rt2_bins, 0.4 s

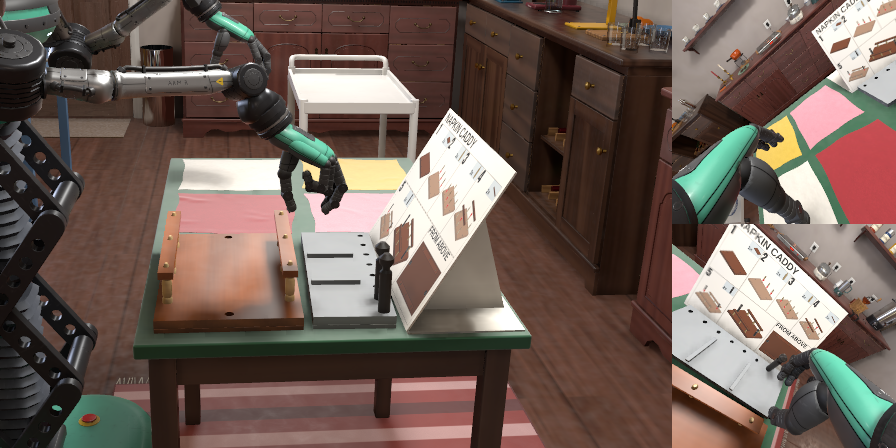R 517 -340 945, -1 0 -100, 100 0 -1, 38, tips 15 20 125, 24 74 126, 6 73 125, -10 41 66, -21 39 59. L 416 262 1032, 1 0 -100, -100 0 -1, 96, tips 15 12 123, 21 -106 124, 4 -106 125, -13 -107 122, -28 -104 102. Base. Camera 385 -1682 1406, 12 93 -34, 99 -12 3

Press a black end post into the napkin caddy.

0 183 103 133 128 128 128 154 128 128 128 128 128 128 128 128 128 128 128 128 128 128 128 128 128 128 128 128 128 0 128 128 128 128 128 128 128 128 128 128 128 128 128 128 128 128 128 128
